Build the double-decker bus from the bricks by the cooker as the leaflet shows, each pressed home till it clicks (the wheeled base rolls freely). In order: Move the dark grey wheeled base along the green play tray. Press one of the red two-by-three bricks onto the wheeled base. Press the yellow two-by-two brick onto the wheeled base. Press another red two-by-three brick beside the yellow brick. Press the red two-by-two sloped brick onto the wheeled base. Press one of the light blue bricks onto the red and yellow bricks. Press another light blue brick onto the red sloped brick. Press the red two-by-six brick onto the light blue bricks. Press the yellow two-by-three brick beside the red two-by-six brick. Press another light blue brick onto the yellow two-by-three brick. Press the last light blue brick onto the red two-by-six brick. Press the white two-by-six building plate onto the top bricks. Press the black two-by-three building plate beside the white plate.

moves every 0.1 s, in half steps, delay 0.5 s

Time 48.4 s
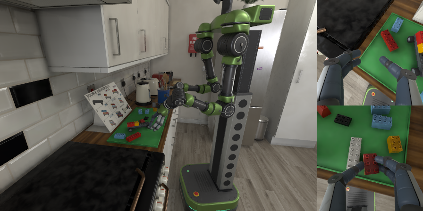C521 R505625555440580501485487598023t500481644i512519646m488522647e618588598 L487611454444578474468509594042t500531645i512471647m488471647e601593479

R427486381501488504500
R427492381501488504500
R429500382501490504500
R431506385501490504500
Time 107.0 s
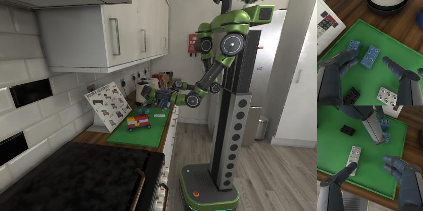C521 R504623561433574497477482596060t500461646i512538647m488538646e622587594 L473624564469577555593512536057t500537645i512463646m488464647e555581495

hold
Rt500498501i500502501m500502501
Rt500489502i500511502m500511502
Rt500479502i500522502m500519502
Rt500473500i500530500m500529500
Rt500476498i500522499m500526498
Rt500484497i500515497
Rt500492498
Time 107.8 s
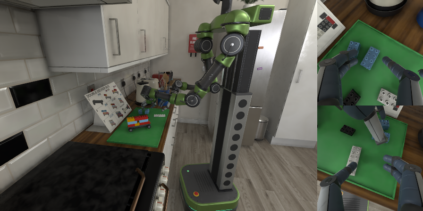C521 R504623561433574497477482596067t500457647i512541648m488541648e622587594 L473624564468577555593512536057t500537645i512463646m488464647e555581495

hold
hold
Rt500509500i500492500m500492500 L502506499
Rt500513500i500488500m500488500 L502516499
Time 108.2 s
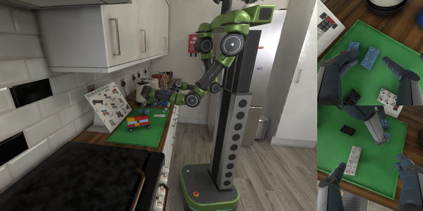C521 R504623560433574497477482596126t500427646i512571647m488573647e622587594 L473624564468577555593512536057t500537645i512463646m488464647e555581495

Rt500512500i500488500m500489500 L502532499
Rt500511500i500489500m500490500 L503540497
Rt500512500i500489500m500490500 L503538497
Rt500511500i500489500m500490500 L503528497
Rt500511500i500489500m500490500
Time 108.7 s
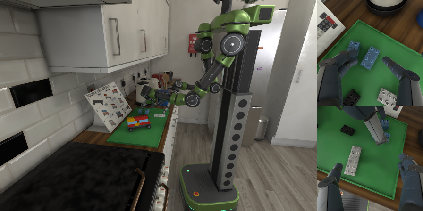C521 R504623560433574497477482596121t500430646i512568647m488568647e622587594 L473624564468577555593512536057t500537645i512463646m488464647e555581495

Rt500511495i500489495m500490498
Rt500511491i500488491m500489494
Rt500513485i500487485m500488489 L502500499t500496500i500504500m500505499
Rt500511488i500489488m500488486 Lt500488500i500512500m500512499
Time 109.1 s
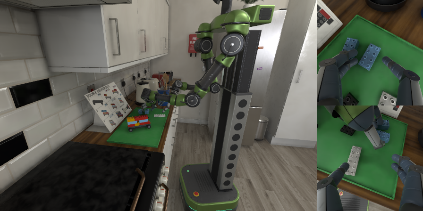C521 R504623560433574497477482596092t500445646i512554647m488555647e622587594 L473631564469577555593512536057t500537645i512463646m488464647e555581495

Rt500502500i500499500m500498499 L502500499t500488500i500512500m500512500
Rt500508497i500495498m500494498 Lt500488500i500512500m500512500
Rt500502498i500498498m500497496 Lt500492500i500508500
Ri500498496m500498494 Lt500492497i500506498m500506498
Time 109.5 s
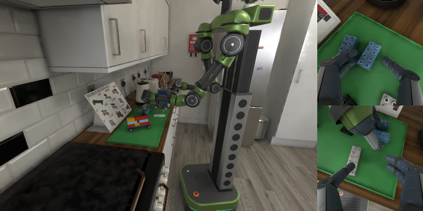C521 R504623560433574497477482596062t500460639i512538640m488541643e622587594 L473632564468577555593512536057t500537645i512463646m488464647e555581495

Rm500500496 Lt500482493i500512496m500514495
Rm500500498 Lt500473486i500518492m500523491
Lm500524491
Rm500499500 Lt500474488i500519493m500527490
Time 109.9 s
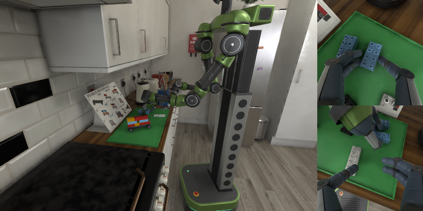C521 R504623560433574497477482596042t500471631i512529632m488530635e622587594 L473632564468577555593512536030t500524646i512477647m488476647e555581495

Lt500477491i500517495m500525491
Lt500483494i500512497m500521493
Lm500520493
hold
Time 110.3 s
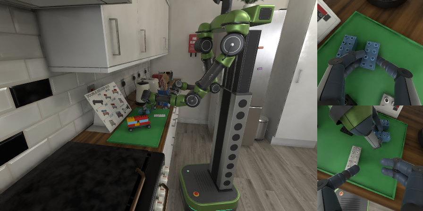C521 R504623561433574497477482596044t500469630i512530631m488530630e622587594 L473632564468577555593512536024t500520643i512482644m488476646e555581495

Lt500481492i500512496m500521492
Lt500478490i500514495m500523491
Lt500475489i500516494m500526490
Lt500474488i500518493m500527489
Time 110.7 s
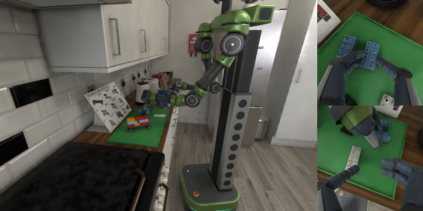C521 R504623560433574497477482596043t500469630i512530631m488529631e622587594 L473632564468577555593512536024t500520644i512482645m488477647e555581495

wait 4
L500494494500496500500
L500486487500492500500
L496474474500484500500
L493462464501476502500t500480492i500513496m500523492
L490456451501466502500t500483494i500511497m500520493
L488454442500458503500
L485454436498454501500
L486456434498454501500
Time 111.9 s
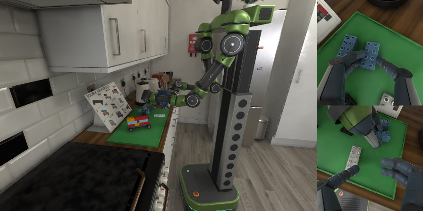C521 R504623561433574497477482596043t500469630i512530631m488529631e622587594 L473631563467577554592512538023t500520644i512482645m488477646e556582494

L486460434500454503500
L486464434500454503500
L484466435498452504500
L484466435497452503500
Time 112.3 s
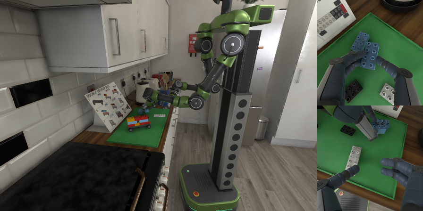C521 R504623560433574497477482596043t500469630i512530631m488529631e622587594 L471624555456577547582513555024t500520644i512482645m488477646e563586490

L484470435497452503500
L484470435498452501500
L484474435498452501500
L484474435498452501500
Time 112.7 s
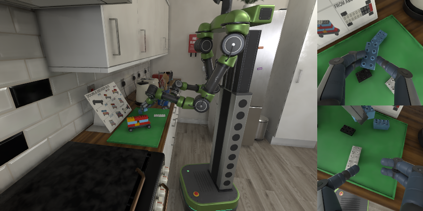C521 R504623560433574497477482596043t500469630i512530631m488529631e622587594 L468618543445577533565514575024t500521644i512482645m488477646e569588487

L484476435497452503500
L484478435497454503500
L484482435497454503500
L482482436498454501500
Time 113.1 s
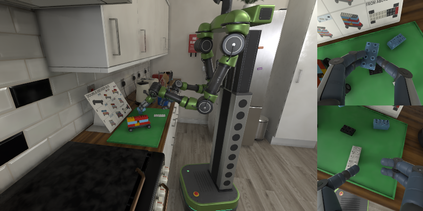C521 R504623560433574497477482596043t500469630i512530631m488529631e621587594 L464612531437577513538516591024t500521644i512482645m488477646e573590485

L482484436497452500500
L481484435497452500500
L481488435496452501500
L481490435496452501500
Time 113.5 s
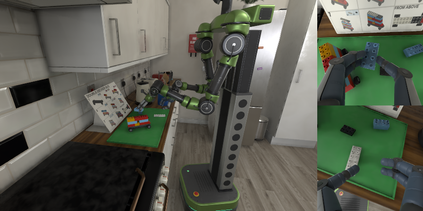C521 R504623560433574497477482596043t500469630i512530631m488529631e621587594 L461609521435576497516517597024t500521644i512482645m488477646e574590484

L482494436497454500500
L482496439498456501500
L486500446498462501500
L488500455498468501500
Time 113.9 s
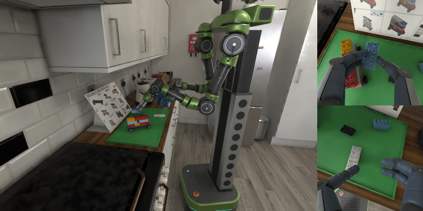C521 R504623560433574497477482596043t500469630i512530631m488529631e621587594 L458607508439576477485518597024t500521644i512482645m488477646e573590484

L491500468497476500500
L495500478499484498500
hold
hold
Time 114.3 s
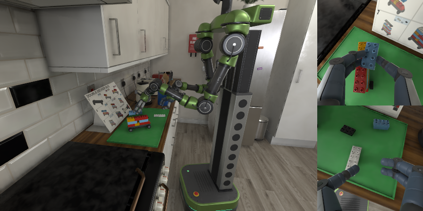C521 R504623560433574497477482596043t500469630i512530631m488529631e621587594 L455606499446576463464519591024t500521644i512482645m488477646e570589485

hold
hold
hold
hold
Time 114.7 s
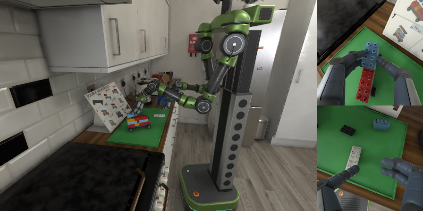C521 R504623560433574497477482596043t500469630i512530631m488529631e622587594 L453606493452576455452520585024t500521644i512482645m488477646e568588485

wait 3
L503502500498502504500
L503506500496504508500
L504508502496504511500m500521492
L504508502498504510500
L503506500
L503506500500502503500
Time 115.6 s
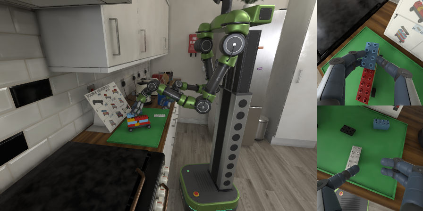C521 R504623560433574497477482596043t500469630i512530631m488529631e622587594 L453607493452575455451520585024t500521644i512482645m488477646e568588485

L502504499
L500506500
L500508500
L503510500
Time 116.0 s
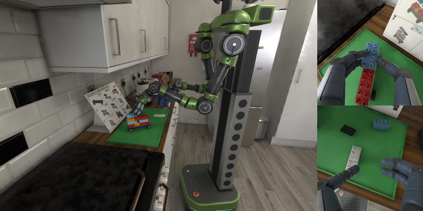C521 R504623560433574497477482596043t500469630i512530631m488529631e622587594 L454608493448572454452519586024t500521644i512482645m488477646e572589484

L503516500497500500500t500481493i500511496m500521492
L504522502495500497500t500478491i500514495m500523490
L501530502493500495500t500476490i500516494m500526489
L501536502493500495500t500475489i500518493m500527488
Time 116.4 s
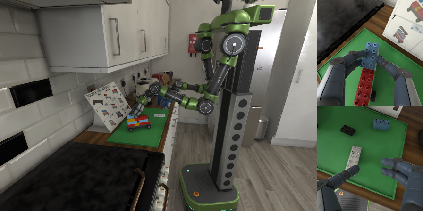C521 R504623560433574497477482596043t500469630i512530631m488529631e621587594 L453609493447572455453519586024t500521644i512482645m488477646e572590484

L501540502493500495500t500473487m500524491
L503544500495500494500
L503542500
L503540497499500493500
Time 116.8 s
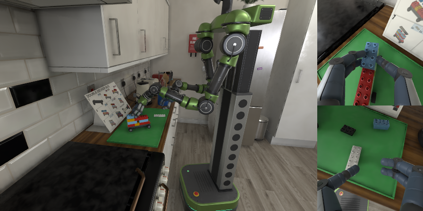C521 R504623560433574497477482596043t500469630i512530631m488529631e621587594 L453610493447570453452521585023t500520644i512482645m488477646e572589484

hold
Lt500478490
hold
hold
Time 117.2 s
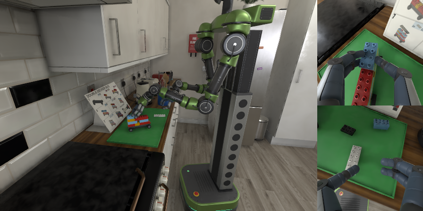C521 R504623561433574497477482596043t500469630i512530631m488529631e621587594 L453611494447568450452525584023t500517642i512479645m488474646e571589485

hold
L504520492510500497500t500488495i500513497m500516496
L504502492516500500500t500499500i500501500m500502500
L502498490516500500500t500501500i500499500m500499500
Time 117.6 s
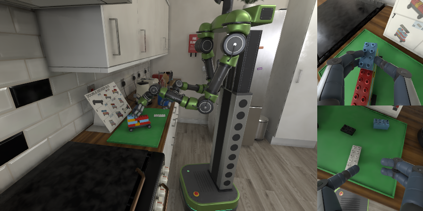C521 R504623561433574497477482596043t500469630i512530631m488529631e621587594 L453611494447568449452526584023t500516642i512478645m488474646e571589485

Lt500502500i500497501m500497500
L502498493t500502500i500496501m500497500
L505496496t500508501i500493501m500495500
L506486498t500512502i500492501m500497500
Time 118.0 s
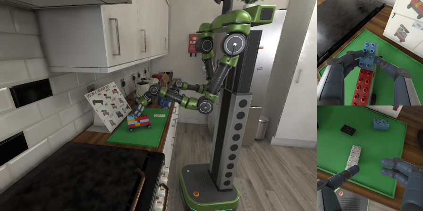C521 R504623561433574497477482596043t500469630i512530631m488529631e621587594 L453611494447569451452523585024t500517642i512478645m488474647e572590485

L504476499t500513503i500495501m500499500
L503456503500502500500t500507502
L501440507500506500500t500501501i500501500m500501500
L503442521500516500500t500499500i500501500
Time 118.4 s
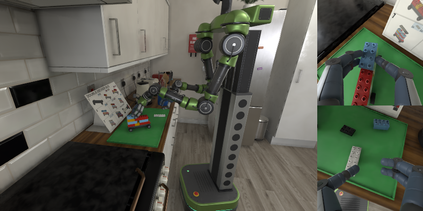C521 R503623560433574497477482596043t500469630i512530631m488529631e621587594 L453611493447571454452520586033t500522643i512474646m488470647e572590484

L506458535502526499500
L507478549502536499500
L508492556503544500500
L508502562503548500500
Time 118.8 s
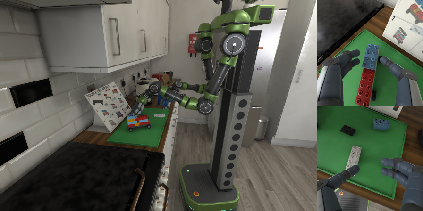C521 R504623560433574497477482596043t500469630i512530631m488529631e621587594 L453605493446571455453519586047t500532646i512469647m488469647e571589484

L506510563504548499500
L506514563503548497500
L505518564503550497500
L506520563502550499500
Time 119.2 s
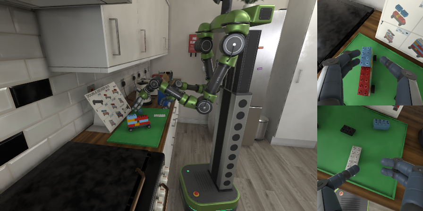C521 R504623560433574497477482596043t500469630i512530631m488529631e622587594 L454599501440572466470519593045t500532645i512470647m488469647e570589485

L505520564502550499500
L508522564503550497500
L505524564503550497500
L505526564503550497500
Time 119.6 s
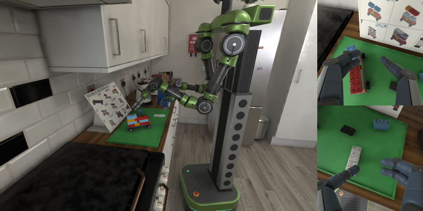C521 R504623560433574497477482596043t500469630i512530631m488529631e621587594 L454602513433573487501518598045t500532645i512470647m488469647e570589485

L505526564503550497500
L505526564503550497500
L505526564502550499500
L505528564502550499500
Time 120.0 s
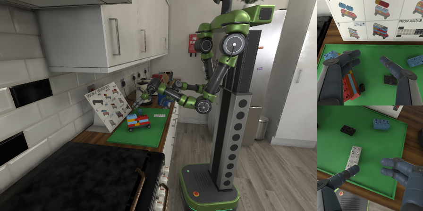C521 R504623560433574497477482596043t500469630i512530631m488529631e621587594 L455605523433574505526517595045t500532645i512470647m488469647e568588485

L505528564500548497500
L505528564500548497500
L505530564500550497500
L505530564500550497500
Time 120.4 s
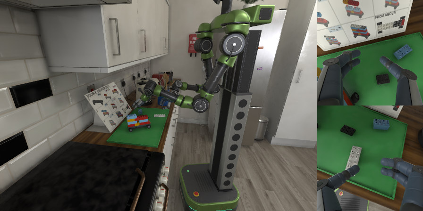C521 R504623560433574497477482596043t500469630i512530631m488529631e621587594 L455611536439574527555515582045t500532645i512470647m488469647e563586486

L503530566500550497500
L502530564500548497500
L502528561500546497500
L504524554500542497500
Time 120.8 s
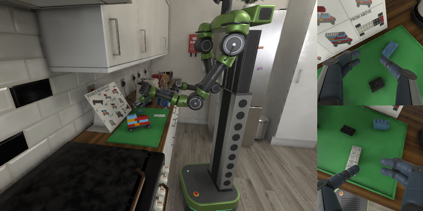C521 R504623560433574497477482596043t500469630i512530631m488529631e622587594 L456615546448575541573515566045t500532645i512470647m488469647e555582489

L505520546499534498500
L503514531499524498500
L504508520499516498500
hold
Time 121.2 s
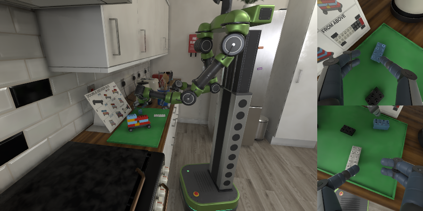C521 R504623560433574497477482596043t500469630i512530631m488529631e622587594 L456621557463576554589513543045t500532645i512470647m488469647e544575494

L503500503500504500500
hold
hold
hold
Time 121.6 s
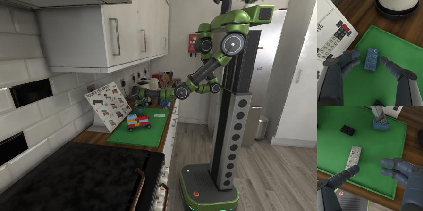C521 R504623561433574497477482596043t500469630i512530631m488529631e622587594 L457624564473576559595512527045t500532645i512470647m488469647e536568499

hold
hold
L504506499
L504516499
L504530499
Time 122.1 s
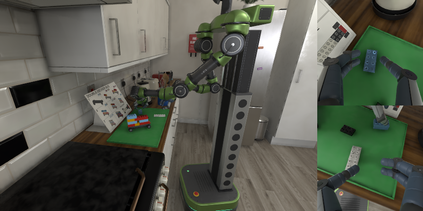C521 R504623561433574497477482596043t500469630i512530631m488529631e622587594 L457624565474576559596512526045t500532645i512470647m488469647e535567499

L503538500
L503536500
L503528500
hold
L503506497
hold
